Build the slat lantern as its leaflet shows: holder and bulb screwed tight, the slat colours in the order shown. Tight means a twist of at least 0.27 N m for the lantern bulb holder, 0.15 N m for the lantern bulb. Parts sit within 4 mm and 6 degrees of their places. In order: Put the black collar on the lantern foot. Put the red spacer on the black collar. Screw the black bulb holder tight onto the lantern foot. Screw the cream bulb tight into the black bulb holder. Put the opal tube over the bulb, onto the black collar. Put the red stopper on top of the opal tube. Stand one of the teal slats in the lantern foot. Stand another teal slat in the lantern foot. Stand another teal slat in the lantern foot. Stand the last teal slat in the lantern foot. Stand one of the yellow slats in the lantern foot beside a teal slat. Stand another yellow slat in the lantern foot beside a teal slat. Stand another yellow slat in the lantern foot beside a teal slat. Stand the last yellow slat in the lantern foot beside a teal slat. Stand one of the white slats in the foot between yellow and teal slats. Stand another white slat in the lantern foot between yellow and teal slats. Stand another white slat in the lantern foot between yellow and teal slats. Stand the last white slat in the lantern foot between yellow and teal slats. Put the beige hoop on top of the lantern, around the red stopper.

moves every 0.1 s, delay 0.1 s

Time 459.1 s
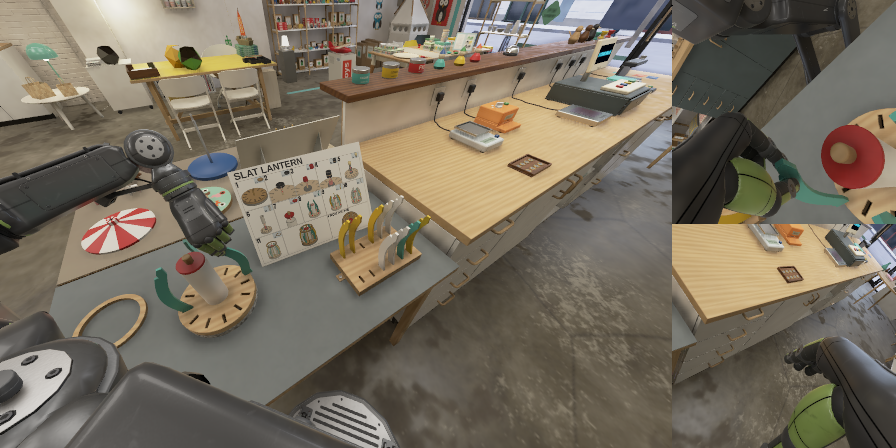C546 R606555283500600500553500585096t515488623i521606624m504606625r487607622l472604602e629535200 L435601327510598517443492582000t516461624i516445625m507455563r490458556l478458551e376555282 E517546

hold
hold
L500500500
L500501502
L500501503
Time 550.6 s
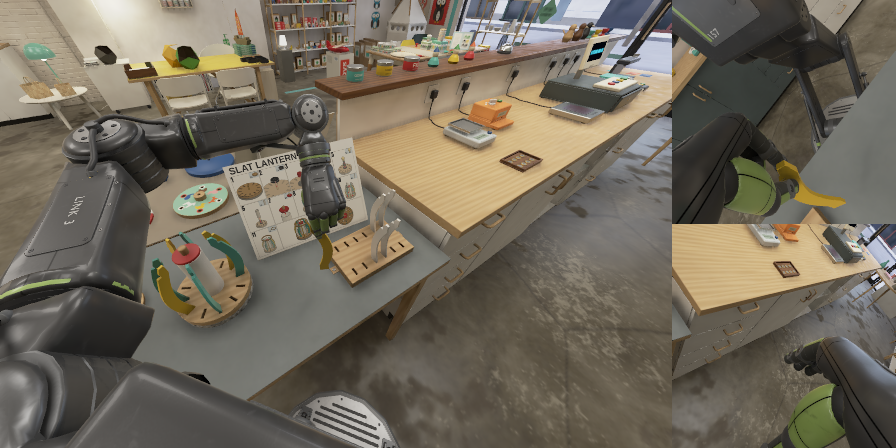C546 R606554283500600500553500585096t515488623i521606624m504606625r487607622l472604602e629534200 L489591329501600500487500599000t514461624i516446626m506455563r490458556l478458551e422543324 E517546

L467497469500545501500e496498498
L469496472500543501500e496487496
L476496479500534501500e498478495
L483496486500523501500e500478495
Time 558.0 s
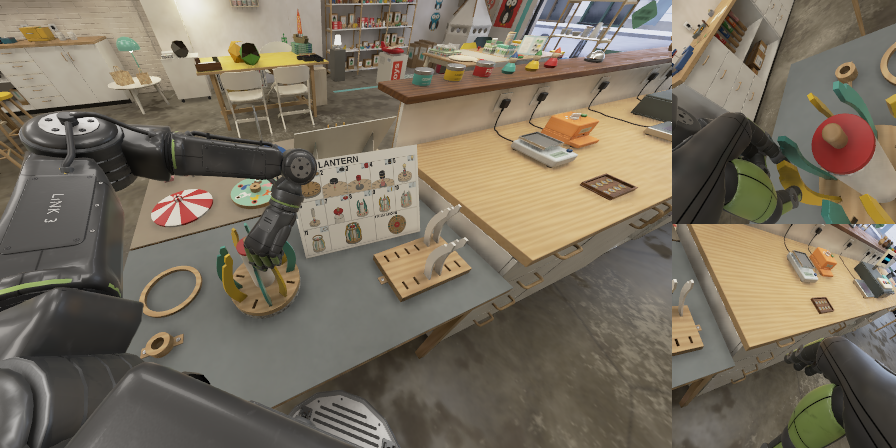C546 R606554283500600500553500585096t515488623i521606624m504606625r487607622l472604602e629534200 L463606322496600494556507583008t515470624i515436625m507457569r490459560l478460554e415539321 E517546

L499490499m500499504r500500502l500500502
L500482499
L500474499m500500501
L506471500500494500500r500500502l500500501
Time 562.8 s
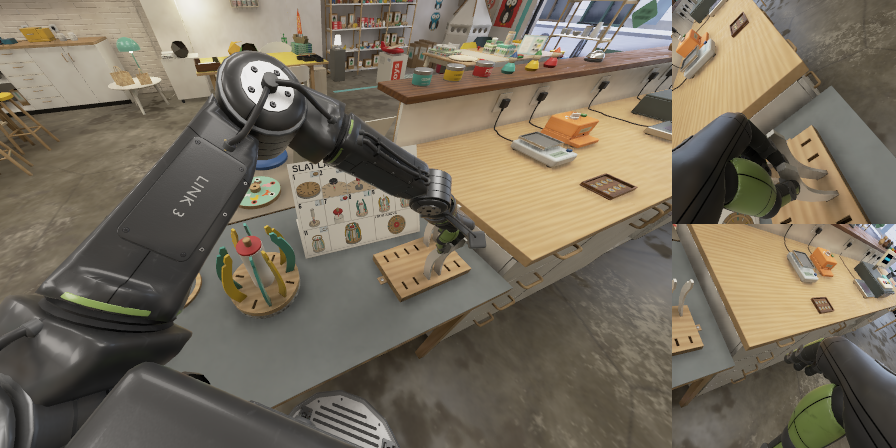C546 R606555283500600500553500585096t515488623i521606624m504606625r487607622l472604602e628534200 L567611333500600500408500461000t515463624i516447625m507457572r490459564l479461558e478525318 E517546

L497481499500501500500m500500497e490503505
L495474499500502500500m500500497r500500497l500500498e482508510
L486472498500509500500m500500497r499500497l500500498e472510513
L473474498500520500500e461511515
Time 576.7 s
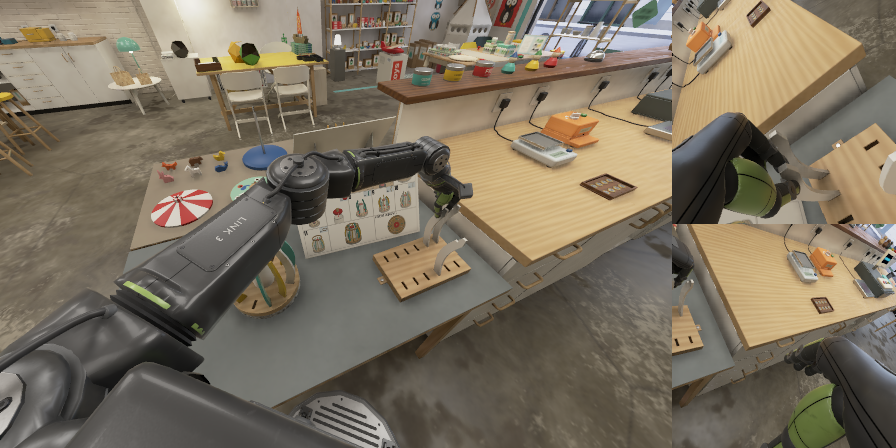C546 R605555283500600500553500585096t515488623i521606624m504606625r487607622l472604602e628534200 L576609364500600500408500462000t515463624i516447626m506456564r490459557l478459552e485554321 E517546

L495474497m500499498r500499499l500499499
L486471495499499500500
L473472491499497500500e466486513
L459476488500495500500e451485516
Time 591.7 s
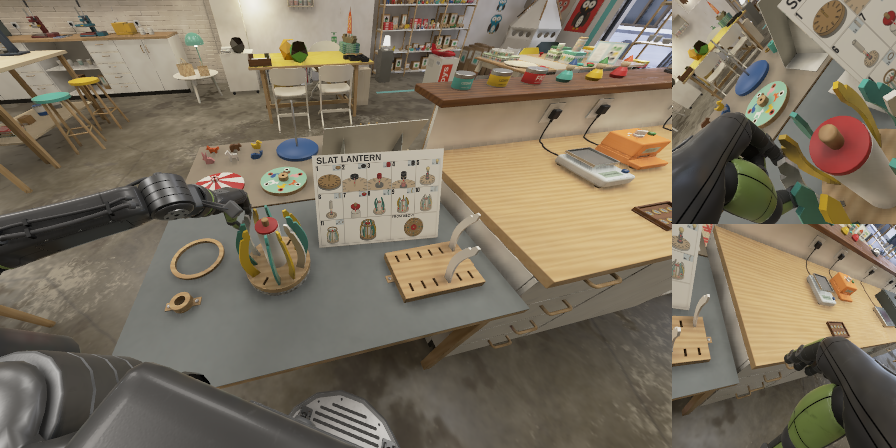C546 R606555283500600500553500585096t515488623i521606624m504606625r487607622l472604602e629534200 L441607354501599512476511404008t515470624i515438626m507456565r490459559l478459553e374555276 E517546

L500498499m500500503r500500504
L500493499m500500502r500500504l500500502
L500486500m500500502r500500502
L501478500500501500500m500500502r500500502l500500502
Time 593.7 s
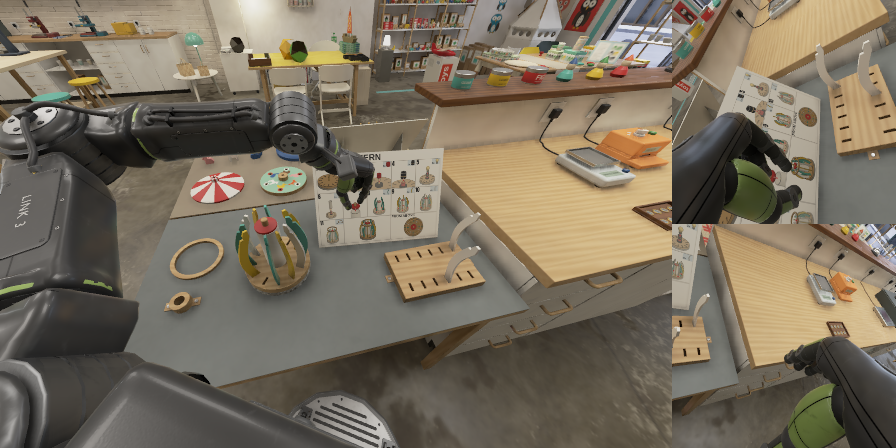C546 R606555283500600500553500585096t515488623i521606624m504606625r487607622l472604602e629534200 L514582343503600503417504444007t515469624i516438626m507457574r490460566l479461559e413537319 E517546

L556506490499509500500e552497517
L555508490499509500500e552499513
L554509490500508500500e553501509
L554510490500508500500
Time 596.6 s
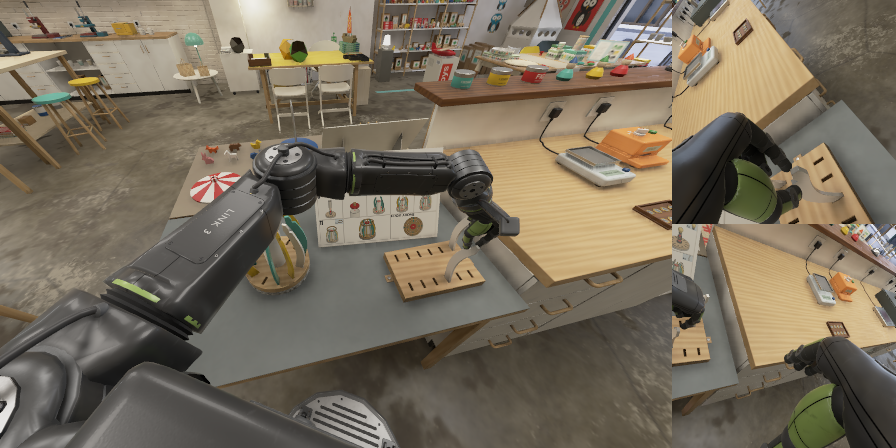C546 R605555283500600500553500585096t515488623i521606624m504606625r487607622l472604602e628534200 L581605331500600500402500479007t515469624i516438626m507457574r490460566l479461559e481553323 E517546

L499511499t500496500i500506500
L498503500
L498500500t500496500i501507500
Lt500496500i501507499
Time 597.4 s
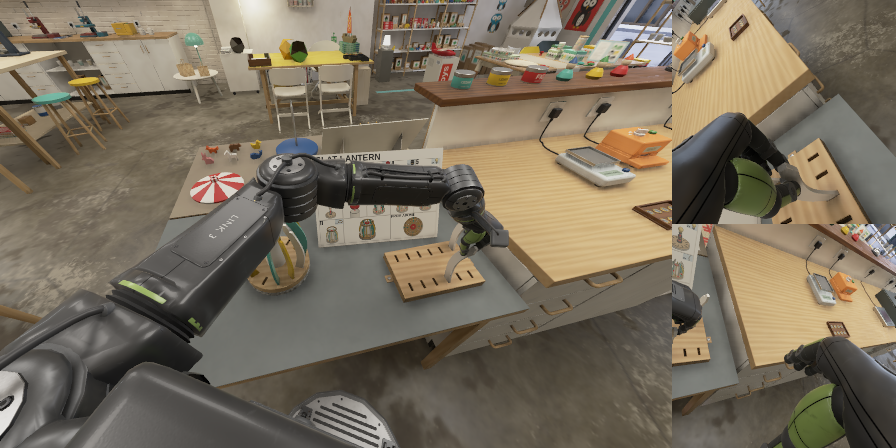C546 R605555283500600500553500585096t515488623i521606624m504606625r487607622l472604602e628534200 L581610331500600500402500479000t515464625i516446626m507457574r490460566l479461559e481555323 E517546

Lt501488496i502512495m500500497
L499498499m500500497r500500497l501500497
L499493499t501488496m500500497r500500497l501499497
L498486499m500500497r500500497
L497478499500499500500m500500497r500500497l500500498
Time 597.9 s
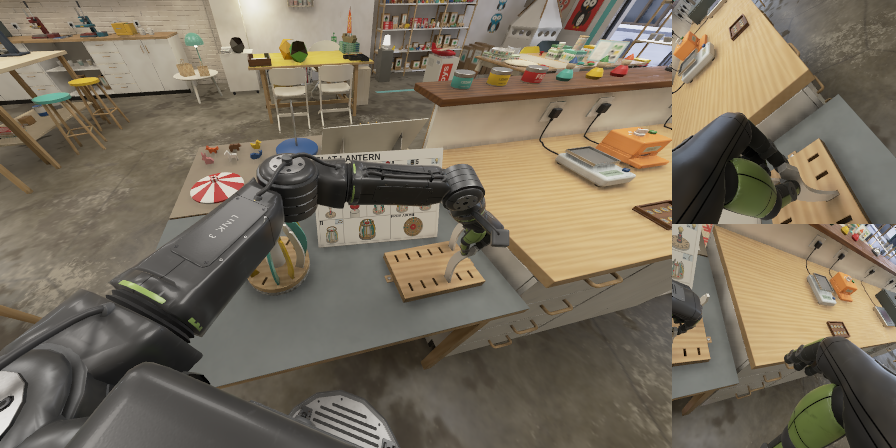C546 R605555283500600500553500585096t515488623i521606624m504606625r487607622l472604602e628534200 L581610331500600500402500479000t515464624i516448625m507456570r490460562l479461556e481555323 E517546

L493472500500496500500m500500497r500500497l500500498
L482471502500487500500
L470474506500476500500m500500497r500499497l500499498
L457482508499468500500e470473507
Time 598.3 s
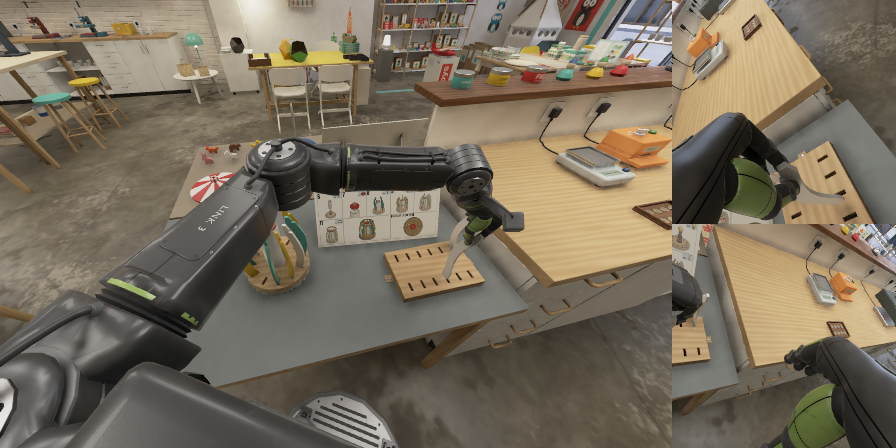C546 R605555283500600500553500585096t515488623i521606624m504606625r487607622l472604602e628534200 L578599332500600500405500470000t515463624i516447625m507456567r490460559l479460554e477548324 E517546

L448488509499463500500e469474505
L445492510500461500500m500499498r500499499l500499499
L444495510500463500500
L445495510499466500500
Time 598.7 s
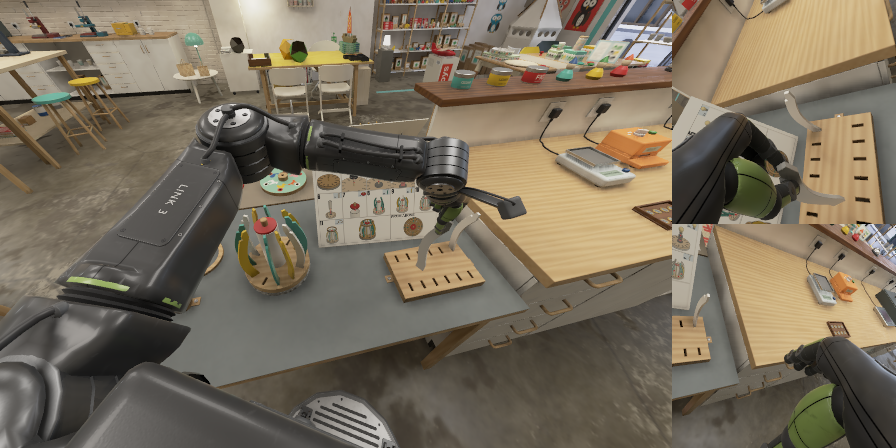C546 R605555283500600500553500585096t515488623i521606624m504606625r487607622l472604602e628534200 L558594336501600500433501426000t515463624i516447625m507456564r490459557l478459552e464538327 E517546

L448496510499469501500r499499499l500499499e476491501
L459497508499476501500e484490499
L472497505500485501500e490494499
L485499502500493502500
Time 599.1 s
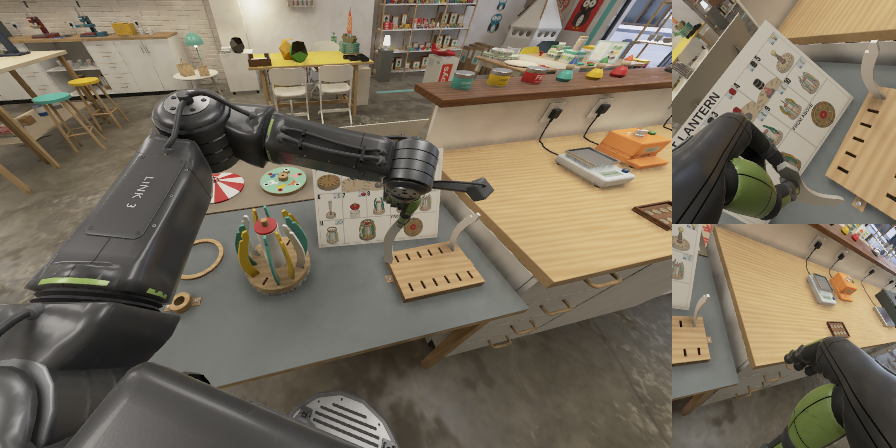C546 R606555283500600500553500585096t515488623i521606624m504606625r487607622l472604602e628534200 L537592341501600500471501404000t515463624i516447625m507455563r490458556l478458551e453534327 E517546

L495499500500498501500
hold
hold
B500500501
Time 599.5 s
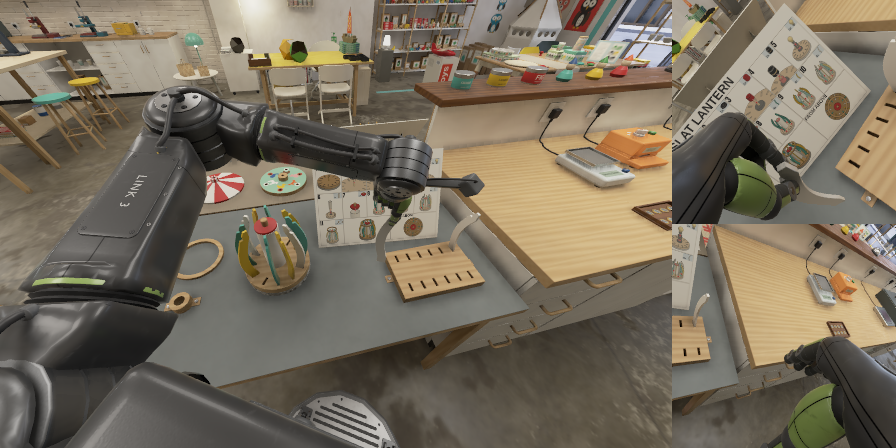C546 R606555283500600500553500585096t515488623i521606624m504606625r487607622l472604602e628534200 L534592342500600500478500403000t515463624i516447625m507455563r490458556l478458551e451534327 E517546

B496499509
B490496525
B484494542
B480492555
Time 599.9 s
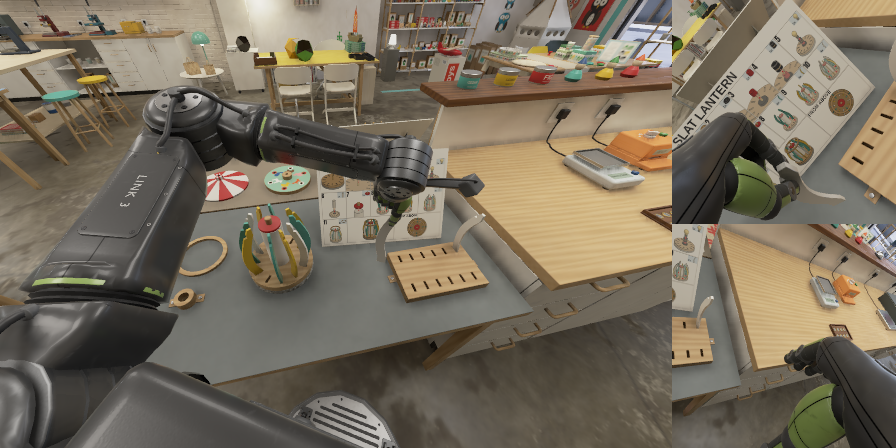C547 R606555283500600500553500585096t515488623i521606624m504606625r487607622l472604602e629534200 L534592341500600500478500403000t515463624i516447625m507455563r490458556l478458551e449534324 E517546

B476490563
B475490566
B476490563
B480492555
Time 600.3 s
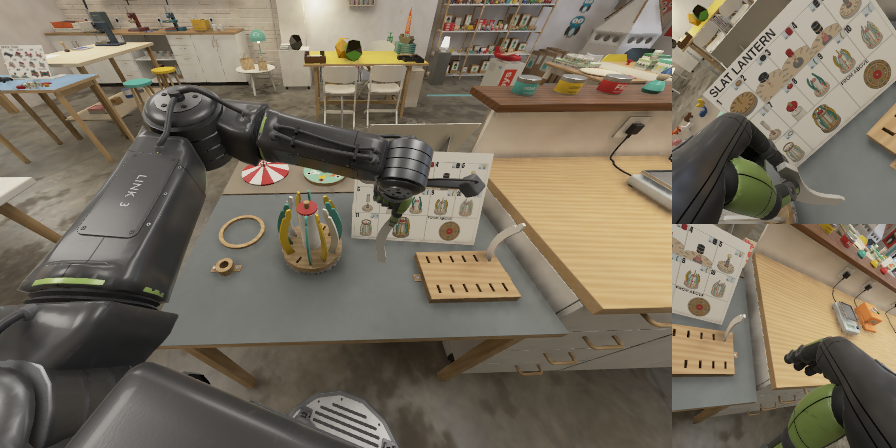C546 R606555283500600500553500585096t515488623i521606624m504606625r487607622l472604602e629534202 L534592341500600500477500403000t515463624i516447625m507455563r490458556l478458551e449534325 E517546

B484494543
B490496526
B496498510
hold
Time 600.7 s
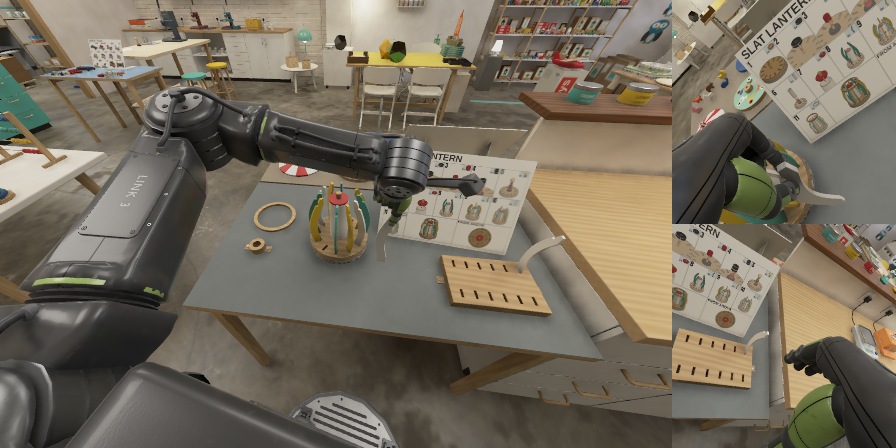C546 R606555283500600500553500585096t515488623i521606624m504606625r487607622l472604602e628534201 L534592342500600500478500403000t515463624i516447625m507455563r490458556l478458551e451534328 E517546

hold
hold
hold
hold
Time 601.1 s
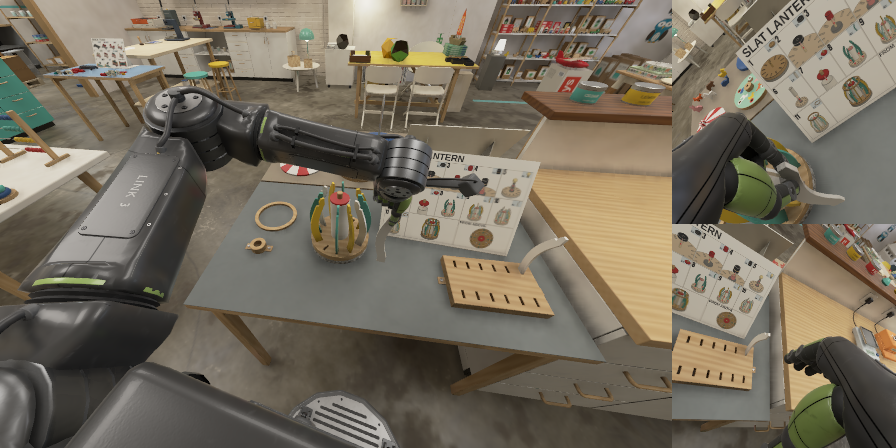C546 R606555283500600500553500585096t515488623i521606624m504606625r487607622l472604602e628534200 L534592342500600500478500403000t515463624i516447625m507455563r490458556l478458551e451534327 E517546

hold
hold
L499499500
hold
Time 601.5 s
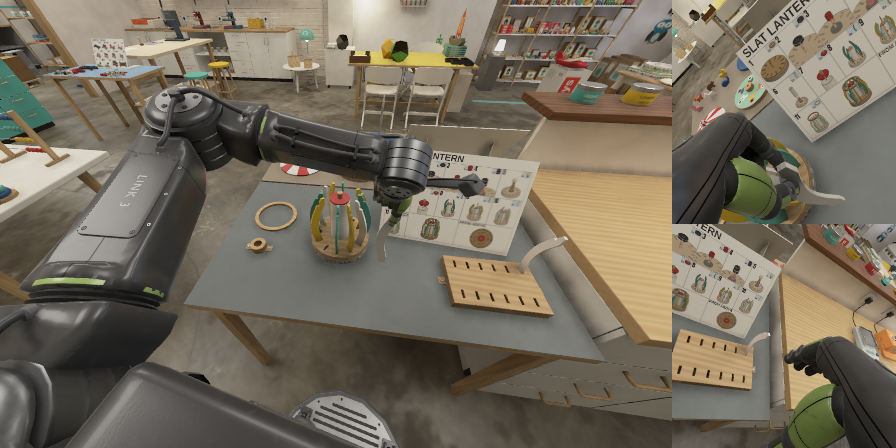C546 R606555283500600500553500585096t515488623i521606624m504606625r487607622l472604602e628534200 L534592342500600500477500403000t515463624i516447625m507455563r490458556l478458551e451534327 E517546

L496499499500499500500
L488499497500495500500
L477499496500490500500
L463499495500483500500
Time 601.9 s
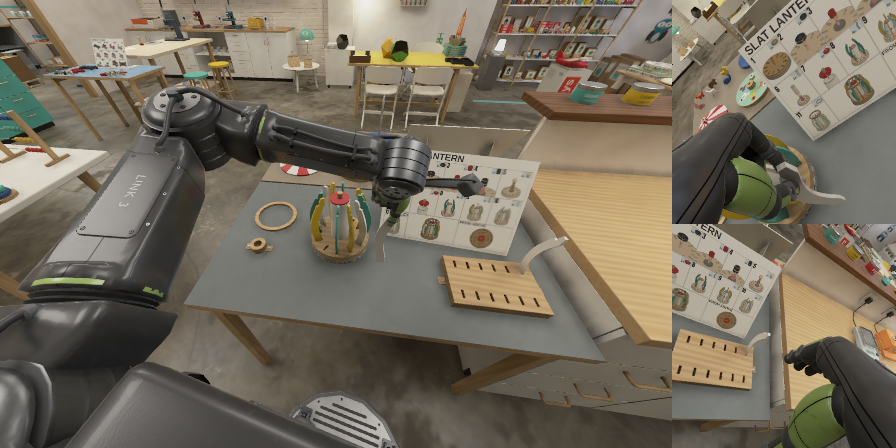C546 R606555283500600500553500585096t515488623i521606624m504606625r487607622l472604602e628534200 L531592341500600500483500402000t515463624i516447625m507455563r490458556l478458551e448534327 E517546

L453500494500477500500
L448501495500474500500e477496497
L446502498499471500500e476496496
L447501503499468500500e478492494
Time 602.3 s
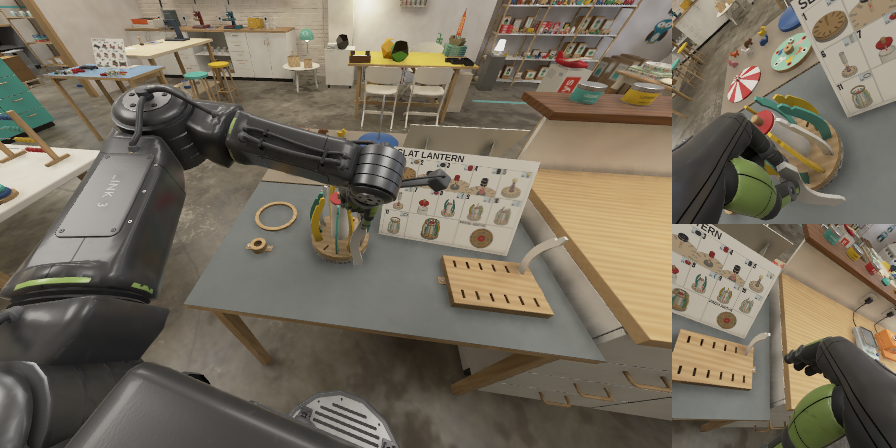C546 R606555283500600500553500585096t515488623i521606624m504606625r487607622l472604602e628534200 L514592339500600501512501401000t515463624i516447625m507455563r490458556l478458551e441533327 E517546

L450502510499466500500e483482491
L456502520499463500500e490482492
L464502526500465500500t503488496r500499500e498487495
L475502524500473501500e502493498
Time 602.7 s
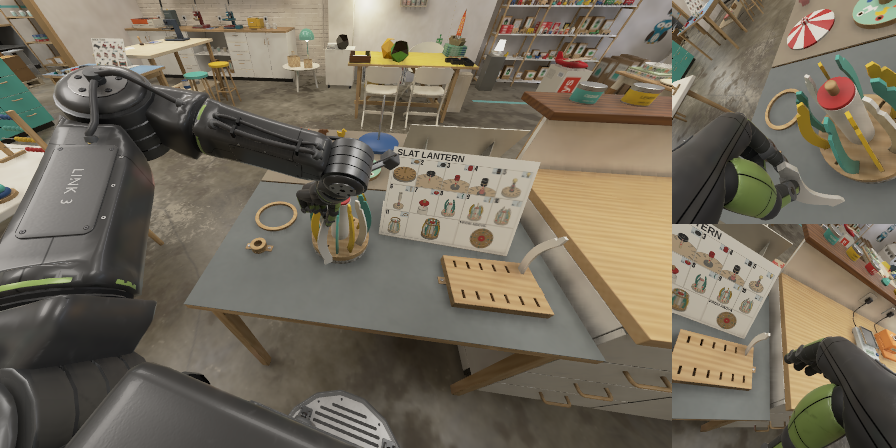C546 R606555283500600500553500585096t515488623i521606624m504606625r487607622l472604602e629534200 L493594344501600500558499419000t515463624i516447625m507455563r490458556l478458551e433527324 E517546

L486500517500483501500
L494499507500492500500
L497499501
hold
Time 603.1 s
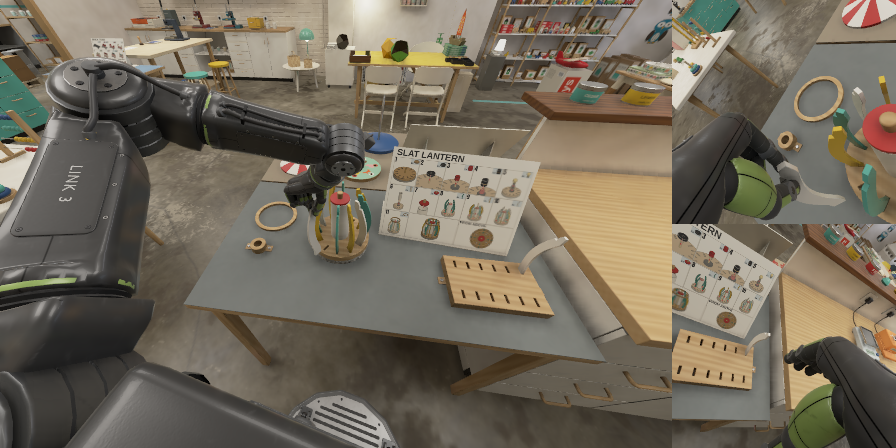C546 R606555283500600500553500585096t515488623i521606624m504606625r487607622l472604602e628534200 L486595352500600500579500438000t515463624i516447625m507455563r490457556l478458551e433526323 E517546

L499499499
L500499501500500501500
L503501504500499501500
L506503508501498502500
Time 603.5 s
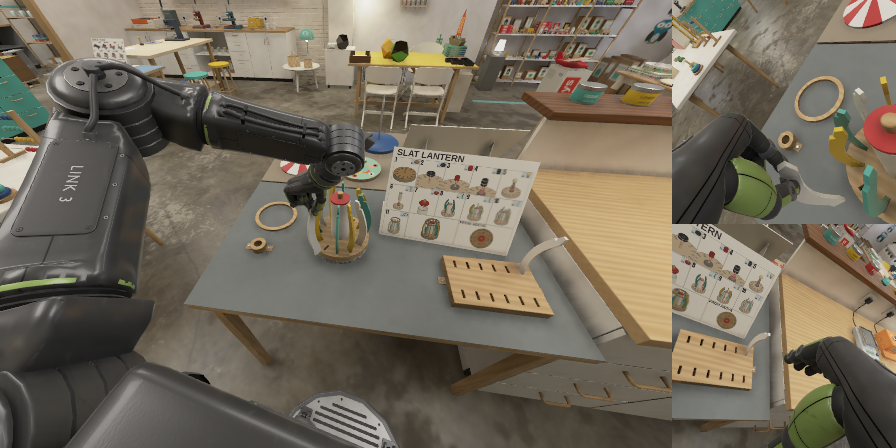C546 R606555283500600500553500585096t515488623i521606624m504606625r487607622l472604602e629534200 L486594352500600500579500438000t515463624i516447625m507455563r490457556l478458551e433526323 E517546

L509505515501498503500
L510507520501499503500
L508508521500499502500
L505507519
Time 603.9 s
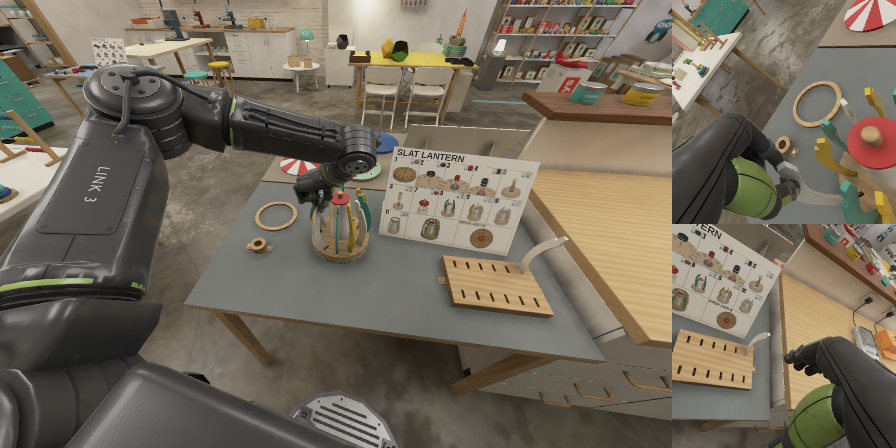C546 R606555283500600500553500585096t515488623i521606624m504606625r487607622l472604602e628534200 L490597358496600501580504440000t515463624i516447625m507455563r490457556l478458551e440528325 E517546

L502505513
L500503506
L499501502
hold
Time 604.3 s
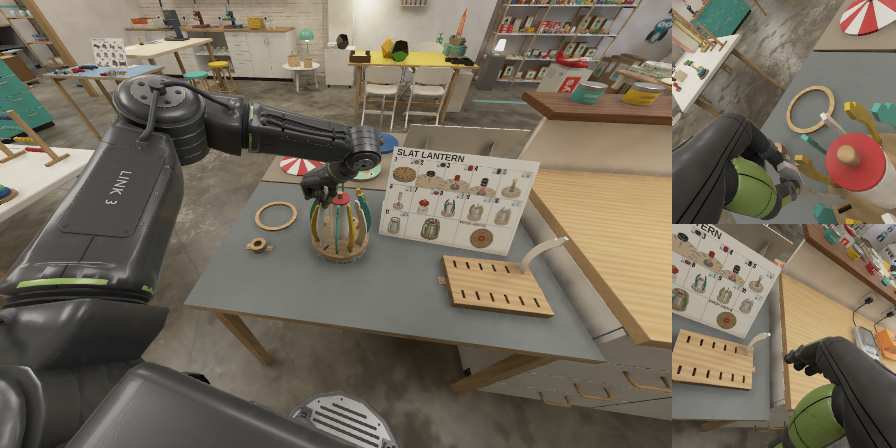C546 R606555283500600500553500585096t515488623i521606624m504606625r487607622l472604602e628534200 L492600364495600500581504441000t515463624i516447625m507455563r490457556l478458551e444531326 E517546

L499499499501500500500
hold
hold
hold
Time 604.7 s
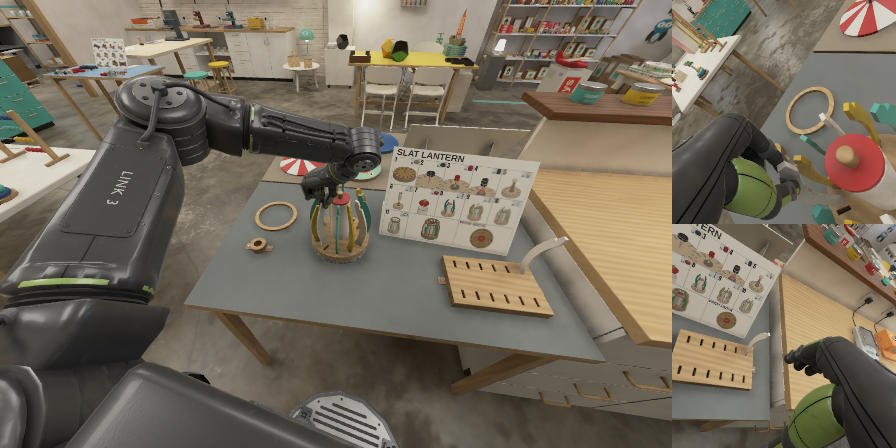C546 R606555283500600500553500585096t515488623i521606624m504606625r487607622l472604602e628534200 L492600364495600501581505441000t515463624i516447625m507455563r490457556l478458551e444531326 E517546

L500499498
L501500496
L502501496
L502501496e504499500
L502501496e505499500
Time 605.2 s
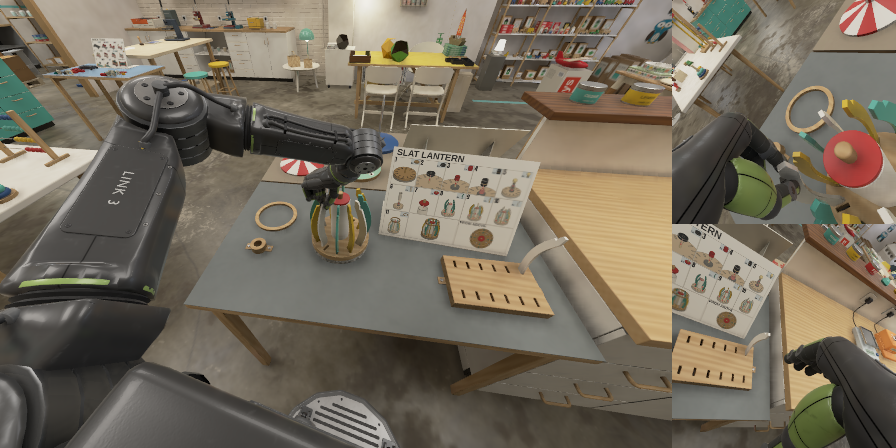C546 R606555283500600500553500585096t515488623i521606624m504606625r487607622l472604602e628534200 L493600364495600501581505441000t515463624i516447625m507455563r490457556l478458551e445531326 E517546

L501501496e503499500
L500502497
L499502499
L499502500
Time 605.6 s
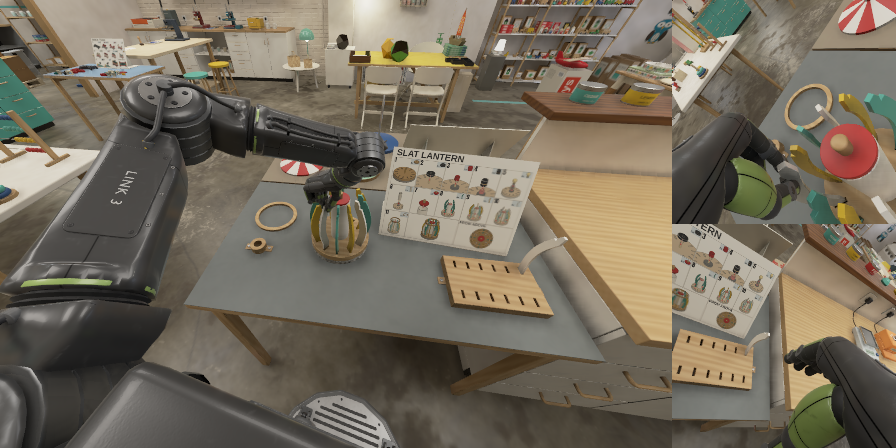C546 R606555283500600500553500585096t515488623i521606624m504606625r487607622l472604602e628534200 L494602362495600501581505441000t515463624i516447625m507455563r490457556l478458551e446531326 E517546

L499501499
L499501499
L498502499
L498503499
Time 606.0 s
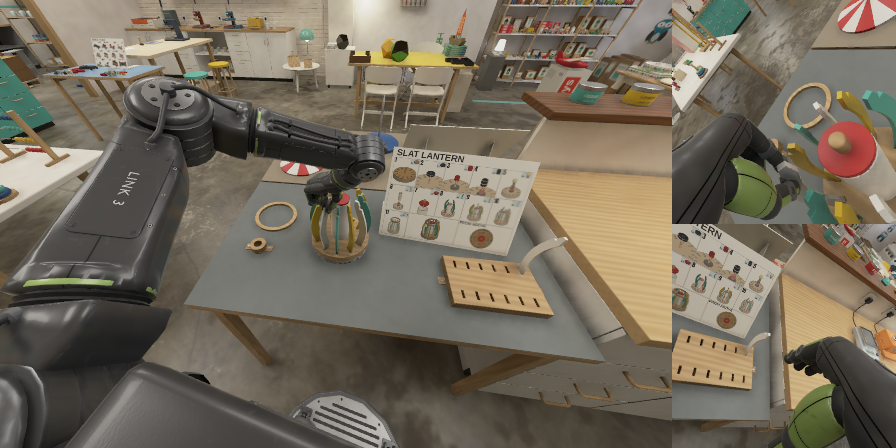C546 R606555283500600500553500585096t515488623i521606624m504606625r487607622l472604602e628534200 L494603362495600501581505441000t515463624i516447625m507455563r490457556l478458551e446532327 E517546

L498504499
L499505500
L499505500
L499504499
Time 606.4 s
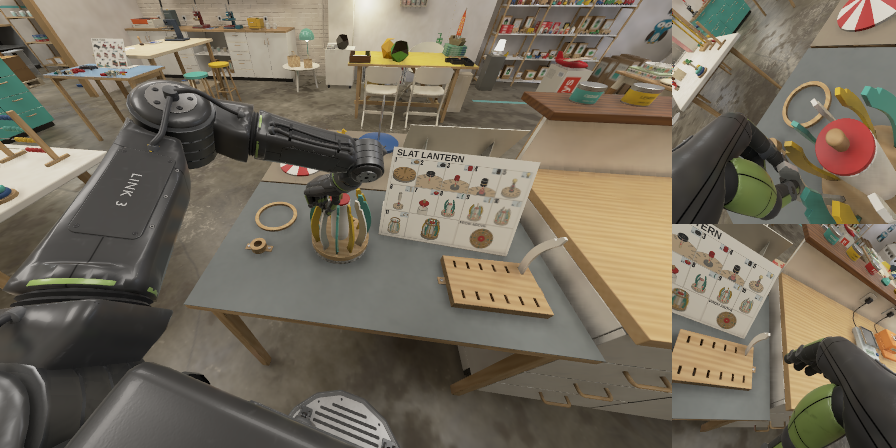C546 R606555283500600500553500585096t515488623i521606624m504606625r487607622l472604602e628534200 L494605362495600501581504441000t515463624i516447625m507455563r490457556l478458551e446533327 E517546

L499503499
L499504499
L499504500
L498504500
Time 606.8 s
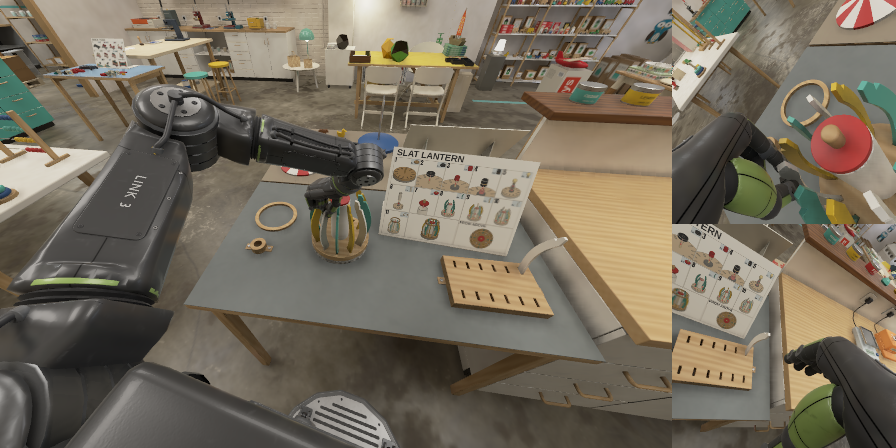C546 R606555283500600500553500585096t515488623i521606624m504606625r487607622l472604602e628534200 L494607362495600501581505441000t515463624i516447625m507455563r490457556l478458551e447534327 E517546

L498504499
hold
L499499499
hold
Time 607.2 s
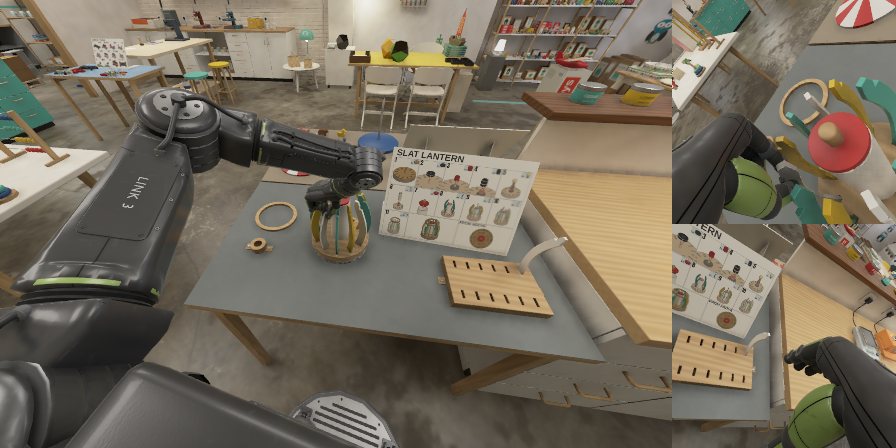C546 R606555283500600500553500585096t515488623i521606624m504606625r487607622l472604602e628534200 L494608363495600501581505441000t515463624i516447625m507455563r490457556l478458551e447535328 E517546

hold
hold
hold
hold
Lt501494498i501506498
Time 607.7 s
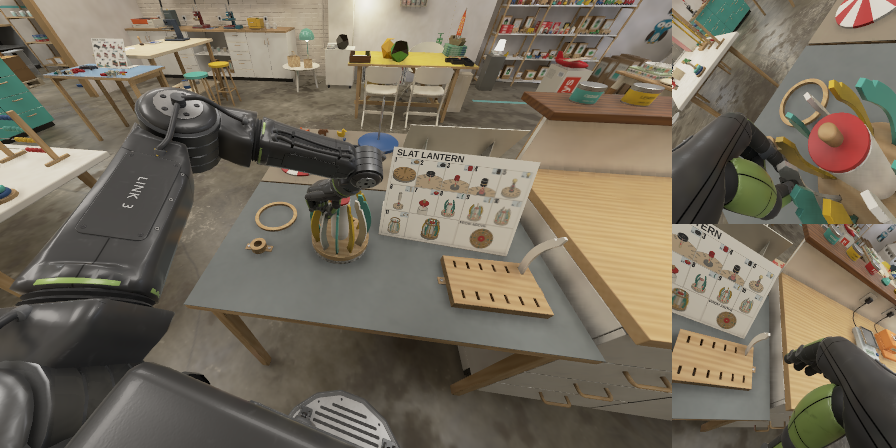C546 R606555283500600500553500585096t515488623i521606624m504606625r487607622l472604602e628534200 L494608362495600501581504441000t516463624i516447625m507455563r490457556l478458551e447535327 E517546

Lt500499500i500501500
Lt500502500i500498500
L499498499t500504500i499496500
L499494499t500505500i499496500
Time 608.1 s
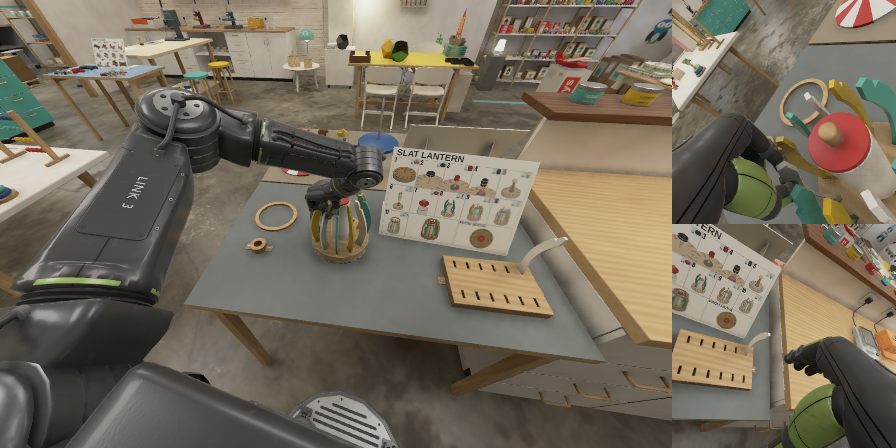C546 R606555283500600500553500585096t515488623i521606624m504606625r487607622l472604602e628534200 L494608362495600501581504441000t515465624i516446626m507455563r490457556l478458551e447535327 E517546

L499487499
L499478499t500501500i499495500m500501504r500500503l500501501
L501470499500503499500r500501504l501503503
L508467498500510499500i500496499m500502505r500504505l501502506
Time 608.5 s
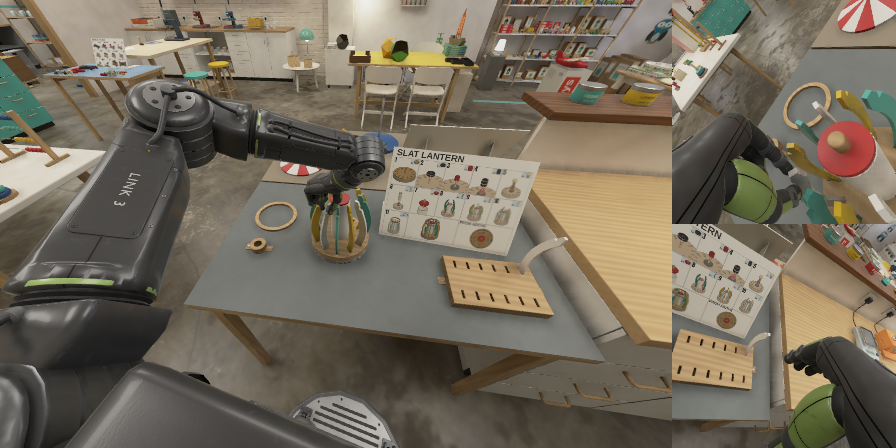C546 R606555283500600500553500585096t515488623i521606624m504606625r487607622l472604602e628534200 L494601362495600501580504441005t515468624i516441626m507456565r490457557l478458551e446532327 E517546

L517468497500519500500i500498500m499500506r500502506l501501504
L530471496500530500500t500501500r500500504l500500502e502481493
L540473496500539499500m500499505r500499503l500500502e503484494
L546477495500543499500m500500502r500500502e503490496
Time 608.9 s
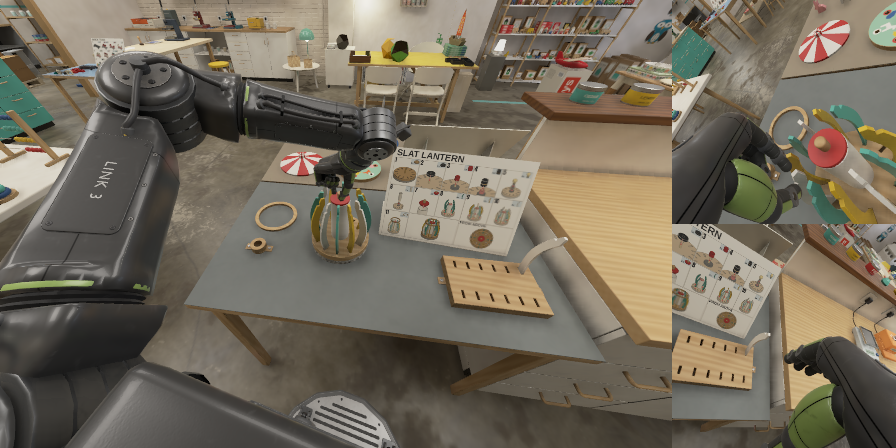C546 R606555283500600500553500585096t515488623i521606624m504606625r487607622l472604602e629534200 L505588361497600502555503417006t515468624i516438626m506456572r490459564l478460556e446525324 E517546

L549482494500544499500m500500502e505495498
L551487494500544499500r500500501l500500502
L552491494500544499500r500500501
L553495494500545499500
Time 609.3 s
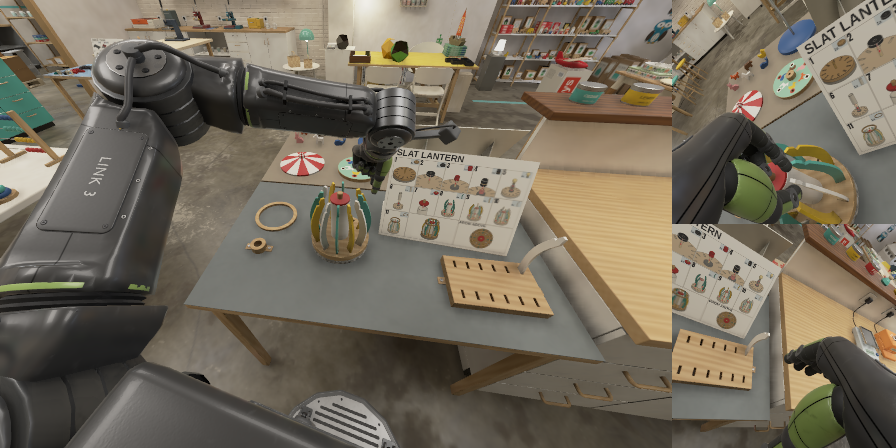C546 R606555283500600500553500585096t515488623i521606624m504606625r487607622l472604602e628534200 L530581359499600502484502401007t515469624i516438626m506456574r490459565l478460559e449523324 E517546

L554498494499545499500e517514505
L554499495499544499500l501501501
L554500496500544499500
L552501496500542499500
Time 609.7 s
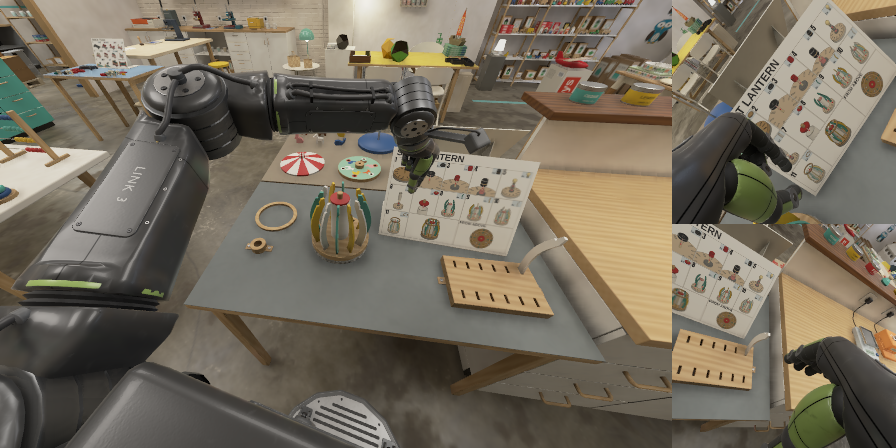C546 R606555283500600500553500585096t515488623i521606624m504606625r487607622l472604602e628534200 L551580356500600501432500427007t515469624i516438626m506456574r490459566l478461560e455528325 E517546

L549501496500539500500
L540500497500532500500
L528500498500523499500
L514500498500513499500
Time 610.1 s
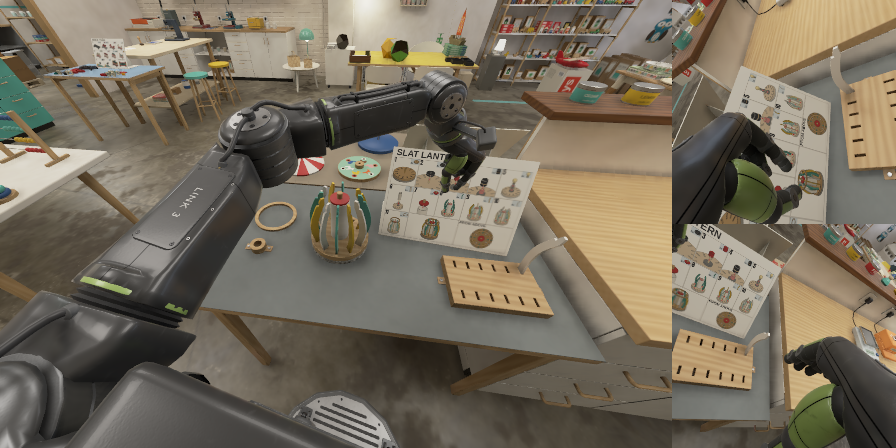C546 R606555283500600500553500585096t515488623i521606624m504606625r487607622l472604602e628534200 L570581355499600500404499471007t515469624i516438626m506456574r490460566l479461560e473539324 E517546

hold
hold
hold
L499500499
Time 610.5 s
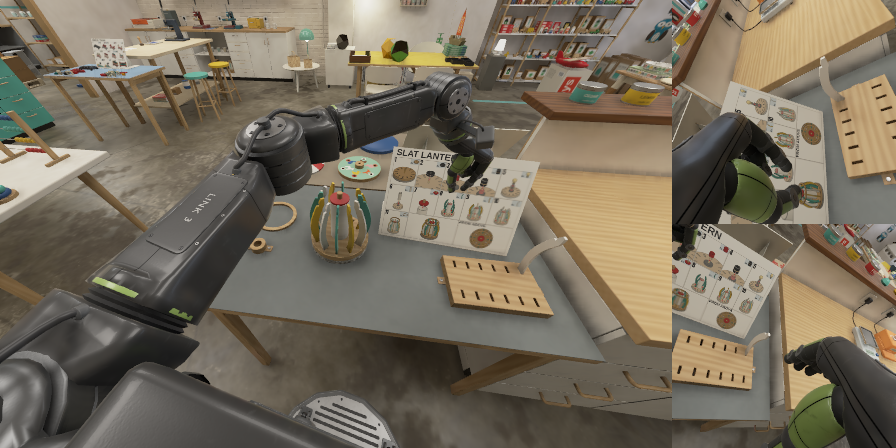C546 R605555283500600500553500585096t515488623i521606624m504606625r487607622l472604602e628534200 L572581355500600500402500479007t515469624i516438626m506456574r490460566l479461560e478542323 E517546

hold
hold
L499499498
L499499498
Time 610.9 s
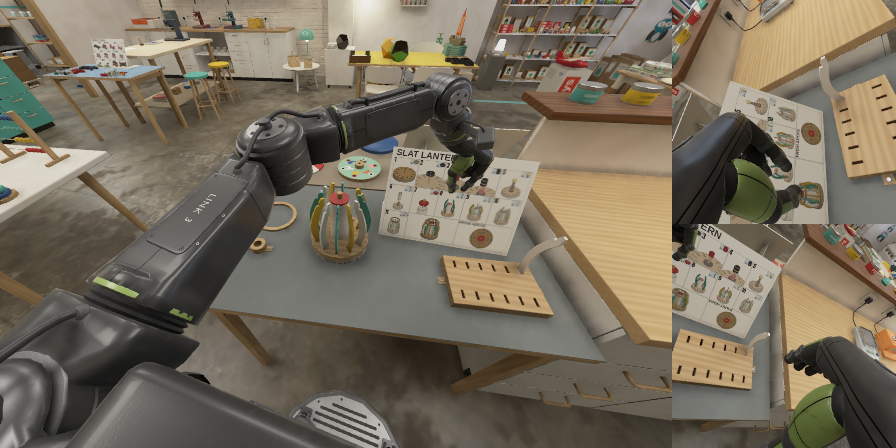C546 R606555283500600500553500585096t515488623i521606624m504606625r487607622l472604602e628534200 L573581354500600500402500478007t515469624i516438626m506456574r490460566l479461560e478542323 E517546

hold
hold
hold
B504498493
B511494479
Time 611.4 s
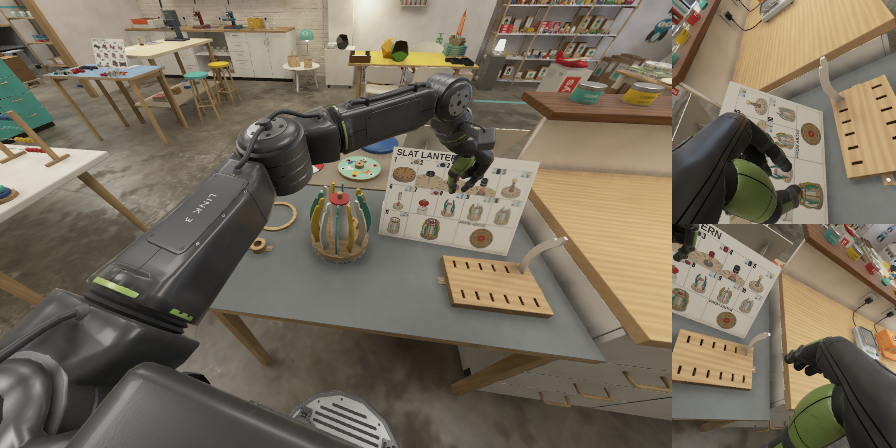C546 R606555283500600500553500585096t515488623i521606624m504606625r487607622l472604602e628534200 L573581354500600500402500478007t515469624i516438626m506456574r490460566l479461560e478542323 E517546

B520489462
B527484448
B532480438
B534479434
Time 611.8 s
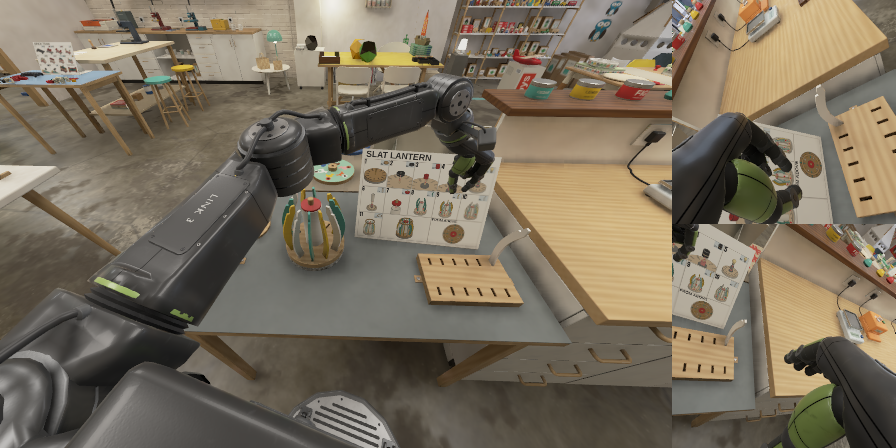C546 R606555283501600500553500585096t515488623i521606624m504606625r487607622l472604602e628534202 L574581355501600500402501478007t515469624i516438626m506456574r490460566l479461560e476542321 E517546

L500499499 B533480436
B529482443
B523485454
B516491469
